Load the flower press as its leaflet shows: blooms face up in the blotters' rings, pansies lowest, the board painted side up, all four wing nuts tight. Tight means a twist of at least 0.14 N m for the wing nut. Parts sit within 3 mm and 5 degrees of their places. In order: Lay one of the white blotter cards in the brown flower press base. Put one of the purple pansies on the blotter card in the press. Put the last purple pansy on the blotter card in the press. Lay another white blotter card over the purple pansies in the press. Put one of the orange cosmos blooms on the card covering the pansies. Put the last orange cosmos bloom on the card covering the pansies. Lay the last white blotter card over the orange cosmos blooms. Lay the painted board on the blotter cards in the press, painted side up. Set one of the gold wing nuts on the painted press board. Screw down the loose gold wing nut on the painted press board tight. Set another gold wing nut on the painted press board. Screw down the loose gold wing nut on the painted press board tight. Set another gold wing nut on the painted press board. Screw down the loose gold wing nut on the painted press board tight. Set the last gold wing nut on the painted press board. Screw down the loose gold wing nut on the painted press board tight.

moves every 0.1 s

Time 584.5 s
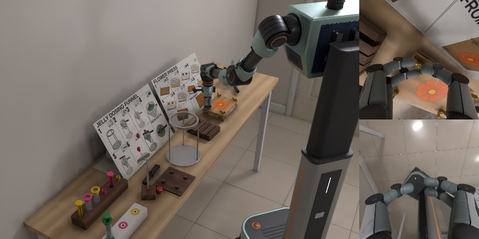C534 R727785705498600501585502447019t500482629i512517630m488518631e765700639 L542799716500600500505500600003t500512629i512487630m488495629e571712648

L499499499500555500500i500507497m500506497
L499499499500558500500t500491495
L499499499500559500500
L499499499501558500500
L499499499501557500500
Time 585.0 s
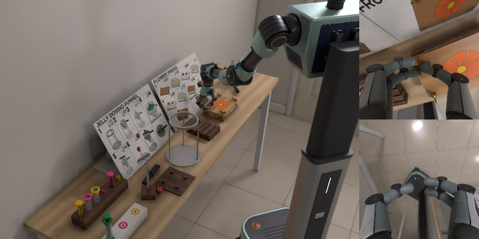C534 R727785705498600501585502447019t500482629i512517630m488518631e765700639 L542799716500600500589500546003t500511629i512487630m488495629e572712647

L499499499500557500500
L499499499500558500500
L499499499500558500500
L499499499501558500500
L499499499500558500500
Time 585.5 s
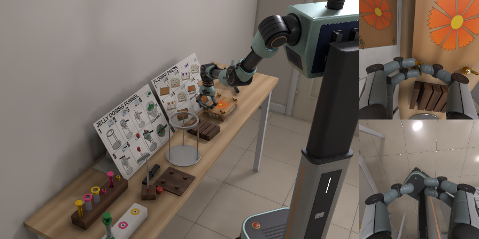C534 R727784705498600501585502447019t500482629i512517630m488518631e765700639 L542799716500600500589500455003t500511629i512487630m488495629e572712647

L499500499500558500500
L500500499500558500500
L500499499500558499500
L500499499500557499500
L500500499500558500500
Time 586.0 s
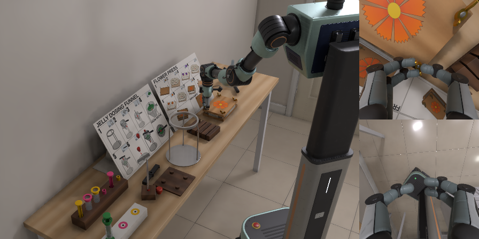C534 R727784705498600501585502447019t500482629i512517630m488518631e765700639 L542799716500600500495500400003t500511629i512487630m488495630e571712647

L500500499500557500500
L500500499500558500500
L500500499500557500500
L500500498500559500500
L500499498500558499500
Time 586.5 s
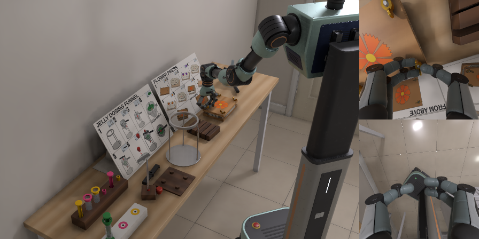C534 R727785705498600501585502447019t500482629i512517630m488518631e765700639 L542799716499600500416499446003t500511629i512487630m488495630e571712647

L500500498500558499500
L500500499500557500500
L500499498500558500500
L500500498500558500500
L499500499500559500500
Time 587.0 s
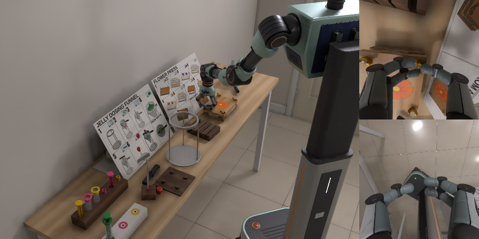C534 R727785705498600501585502447019t500482629i512517630m488518631e765700639 L542799716500600500416500555003t500511629i512487630m488495629e571712648

L499499499500555500500t500493496i500505498m500505498
L499499499500535500500t500498498i500502499m500502499
Lt500501500i500499500m500499500
L499500499500502500500t500502500i500498500m500498500
Lt500504500i500497500m500496500
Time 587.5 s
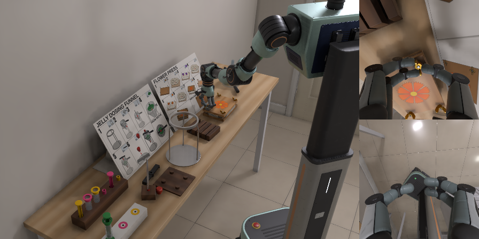C534 R727785705498600501585502447019t500482629i512517630m488518631e765700639 L542799716500600499446500584006t500513629i512485631m488494629e571712648

Li500497499m500496500
Lt500503500m500496501
L499499499i500501500m500497501
Li500503500
Lm500499500
Li500502500m500501500
Lm500501500
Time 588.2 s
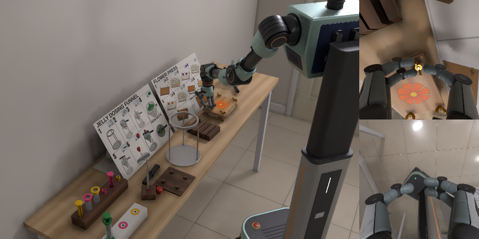C534 R727784705498600501585502447019t500482629i512517630m488518631e765700639 L542799716500600499445500584012t500516629i512484630m488489630e571712648

hold
Li500502500
hold
L500499499501488500500t500507500i500494500m500488500
L500499499501467500500t500511501i500488500m500484501
L499499498500452500500
L499499498500448500500i500493500
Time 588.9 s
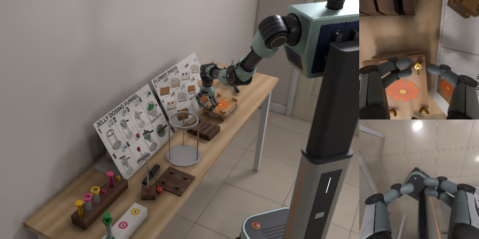C534 R727784705498600501585502447019t500482629i512517630m488518631e765700639 L542799716500600500417500555031t500525630i512476631m488477631e571712647

L500499498500446500500t500502500i500498500m500497500
L500499498500446500500
L500499498500445500500
L500500498500446500500
L500500498500446500500
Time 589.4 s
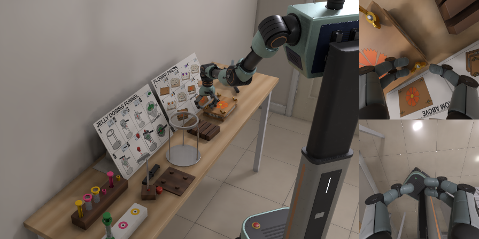C534 R727784705498600501585502447019t500482629i512517630m488518631e765700639 L542799716500600500408500461036t500527630i512473631m488474631e571712647

L500499499500447500500
L501499499500446500500
L501499499500446500500
L500499498500446500500t500495500i500505500m500505500
L500499498501446500500
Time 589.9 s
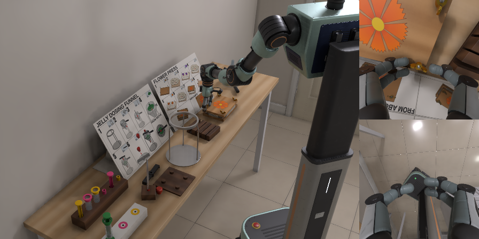C534 R727784705498600501585502447019t500482629i512517630m488518631e765700639 L542799716500600499481499402034t500526630i512474631m488475631e571712647

L500499499501445500500t500498500i500501500m500501500
L500499499500445500500t500497499i500501499m500501499
L500499499500445500500t500499500i500502500m500501500
L501499499500447500500t500500499i500503499m500503499
L501499499500446500500t500498498i500505499m500505499
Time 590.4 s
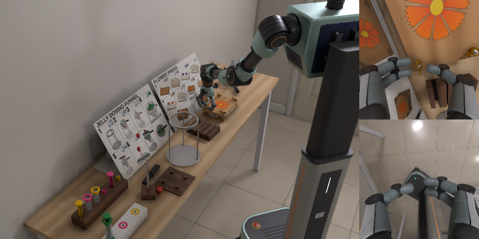C534 R727784705498600501585502447019t500482629i512517630m488518631e765700639 L542799715500600500572500430026t500522629i512478630m488479630e571712647

L500499500500445500500t500496500i500505500m500505500
L500499499501458500500m500504501
L500499499501479500500t500497501i500504501m500504501
Lt500497500i500504500m500505500
Lt500497500i500505500m500505500
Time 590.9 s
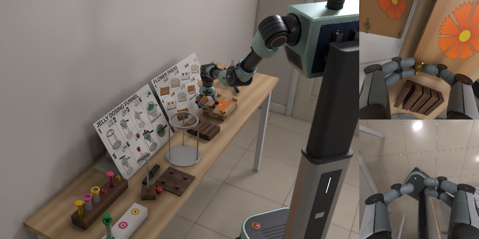C534 R727784705498600501585502447019t500482629i512517630m488518631e765700639 L542799716500600500598500482016t500518629i512485631m488485631e572713647

Lt500496500i500505500m500501500
Lt500496500i500505500
Lt500496500i500505500m500499499
Lt500496500i500505500
Lt500502500i500505500
